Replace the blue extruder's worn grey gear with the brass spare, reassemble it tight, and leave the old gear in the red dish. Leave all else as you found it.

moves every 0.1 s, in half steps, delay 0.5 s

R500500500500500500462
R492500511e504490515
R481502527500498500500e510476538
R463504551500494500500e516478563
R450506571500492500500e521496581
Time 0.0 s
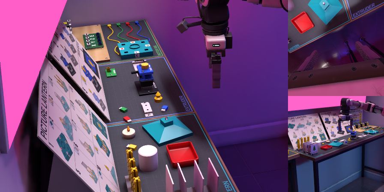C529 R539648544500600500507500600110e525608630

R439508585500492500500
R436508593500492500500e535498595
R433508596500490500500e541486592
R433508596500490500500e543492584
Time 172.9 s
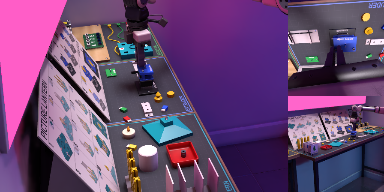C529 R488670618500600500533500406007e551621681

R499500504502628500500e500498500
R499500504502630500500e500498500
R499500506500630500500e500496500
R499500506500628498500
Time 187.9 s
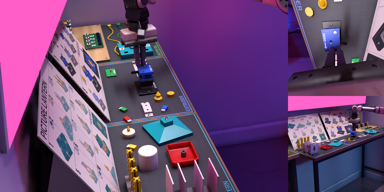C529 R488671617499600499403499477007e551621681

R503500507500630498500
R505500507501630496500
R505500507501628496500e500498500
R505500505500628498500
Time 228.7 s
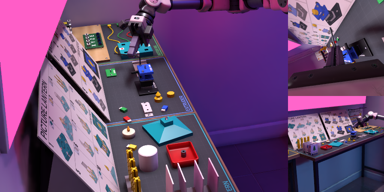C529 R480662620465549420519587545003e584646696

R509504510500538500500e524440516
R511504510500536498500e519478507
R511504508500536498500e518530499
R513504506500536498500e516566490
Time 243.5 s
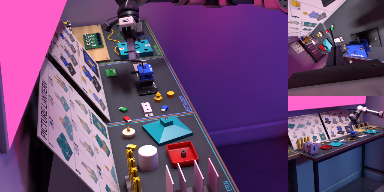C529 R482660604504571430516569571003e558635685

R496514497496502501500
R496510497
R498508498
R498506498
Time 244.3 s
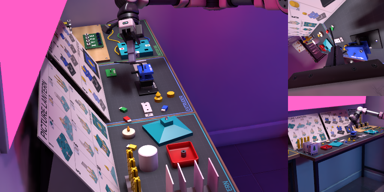C529 R482662604504570428517570569003e559638684

hold
R500500500
R500496500
R500492502500506502500
R501490504500514502500
R503492509500524500500
R502494511498530500500
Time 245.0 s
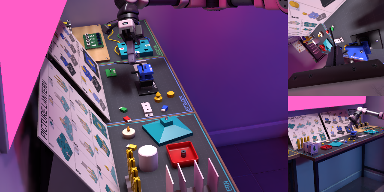C529 R482662603504569428517571569003e558638684

R502496514498532500500e540496529
R502498512498530500500
R500498510500524500500
R501500506500516500500
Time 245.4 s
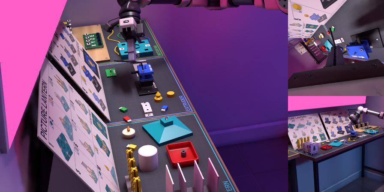C529 R482660604499570428520570568003e560638685

R501500504500508500500
R500500502500504500500
hold
hold
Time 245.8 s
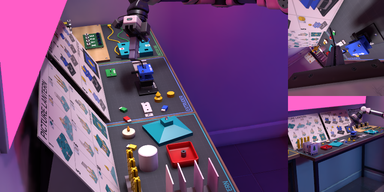C529 R482660606484569429535571562003e567637690

hold
R500506500498502502500
R498510500
R498512498498502502500
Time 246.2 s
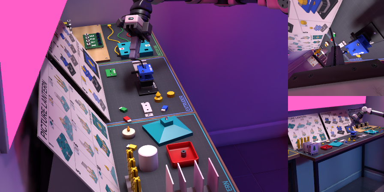C529 R482660607480569431538571559003e570637692

R496508497
R498508498
R498506498
hold
hold
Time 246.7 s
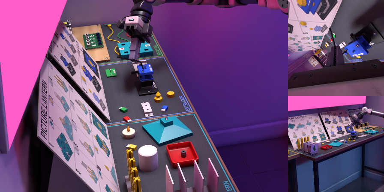C529 R482661607479568430538572558003e571639692

R500502500498500502500
R502500502495498505500
R502498502488498510500
R503498505482500513500
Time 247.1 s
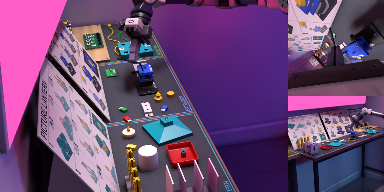C529 R482662607478568430538572558003e571640692

R503500505477500514500
R503500505477500514500
R502502502480494513500
R502502502482492513500e516542487
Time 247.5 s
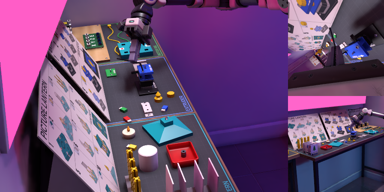C529 R482662607477565428536574556003e571641692

R503504505488506508500
R505504507493518505500
R502506502498504502500
R499506496500480500500
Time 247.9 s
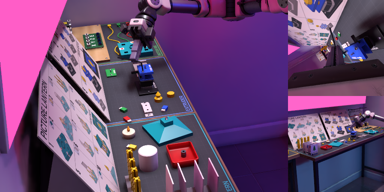C529 R482661608471551419528585544003e578652691

R499506496502484500500
R502504500502502500500
R502504502502510500500
hold
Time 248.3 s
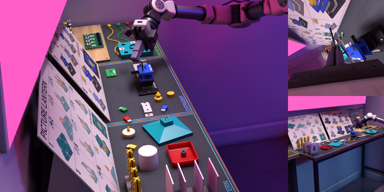C529 R483661609465542417525590535003e583659690

hold
R500500498
R500494498504502499500
R500492498507504497500e498476512
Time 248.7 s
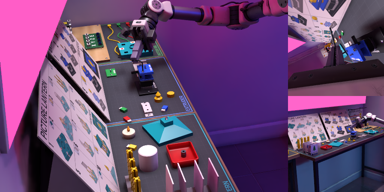C529 R483661609469542415522590536003e582660689

R500492500507510495500e501470516
R500494502512518492500
R499498504516524489500
R500498502521528485500
R500500502521530483500
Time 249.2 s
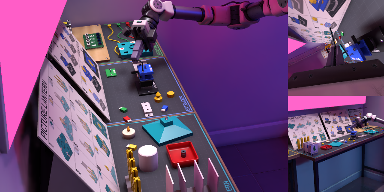C529 R483661609468543415523590537003e582659689

R502498502517528483500
R502498502513522484500
R502498502510516488500
R500500500507510493500
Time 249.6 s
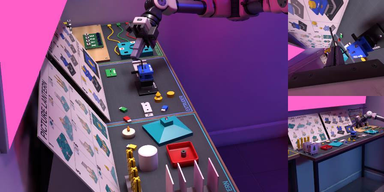C529 R483660609462551423532585541003e583651693

R500500500503506496500e497478504
R500500500500504498500
hold
hold
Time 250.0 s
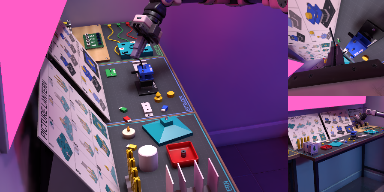C529 R483660609456564438550576543003e581639697

hold
R500506500502500498500
R500512500
R500514500
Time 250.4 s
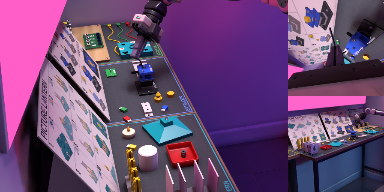C529 R483659610455568442555572542003e580634698

R498510500
R498506500
R496504499
R498504500
hold
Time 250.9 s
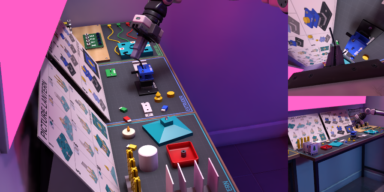C529 R483661609455569443556571543003e579633697

hold
R500502500500500502500
R502500500497500506500
R504500503492500513500
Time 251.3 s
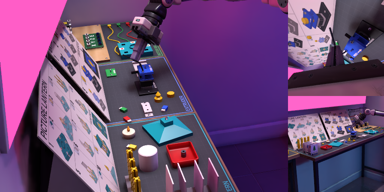C529 R483662609455569443556571543003e579634697

R504500503487498518500
R506500503484498522500
R506502503484498522500
R504502503487494520500
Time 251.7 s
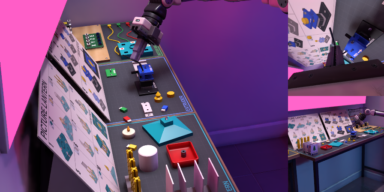C529 R483662609455568442555572542003e579635697

R504504503487492518500
R505506505492506513500
R507506505497520508500e532508505
R504506503502502502500e507484509
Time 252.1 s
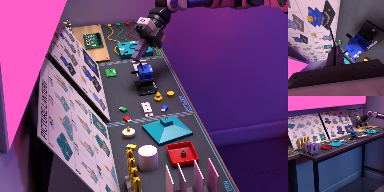C529 R484661610447556436545582535003e586643698

R498508498502478500500e484486501
R496506497502484498500
R500506500504504499500
R502506500504512501500
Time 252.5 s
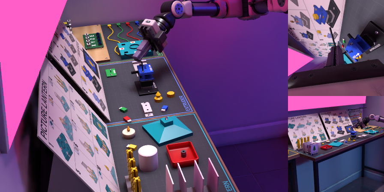C529 R484661611441544433536589527003e593654696

hold
hold
hold
R500500500502498498500
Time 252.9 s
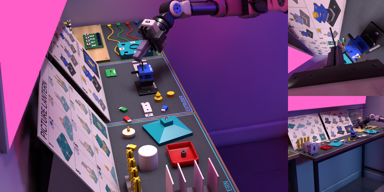C529 R484661611444543430534590528003e593652696

R500496498
R499492496505492497500
R497492493505486495500
R495496491510474491500
R494500487512466490500
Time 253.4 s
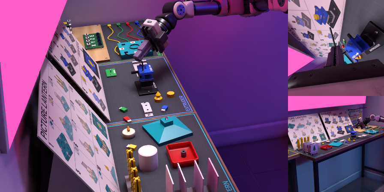C529 R485661611441543432534590527003e595651697

R492498485514458488500
R493498483516456489500
R495498483518456489500e419456476
R494498485518456491500e421454473
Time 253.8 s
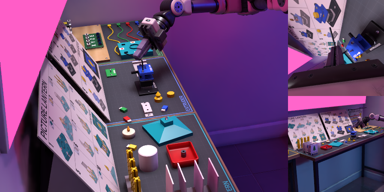C529 R484660610445546430535588531003e592649697

R494498489517460493500
R495500491515466494500
R497500493513474496500
R497498495509482497500
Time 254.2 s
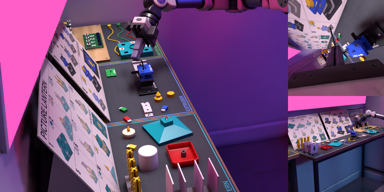C529 R483660607469557424531582548003e579644694

R498498498504490499500
R498500500502496500500
hold
hold
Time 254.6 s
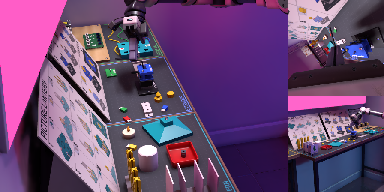C529 R482660605494567426520574564003e564636689

hold
R500508500502500498500
R500512500
R500514498
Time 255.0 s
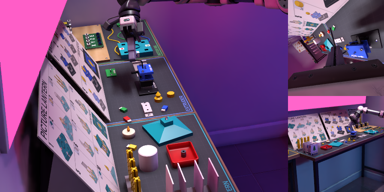C529 R482659604501569428514571569003e560634686

R498510498
R498506498
R498506498
hold
hold
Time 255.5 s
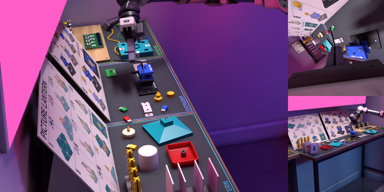C529 R482661604501570429515570570003e560634686

hold
R500502500498498502500
R500502502493498503500
R501500504485500504500
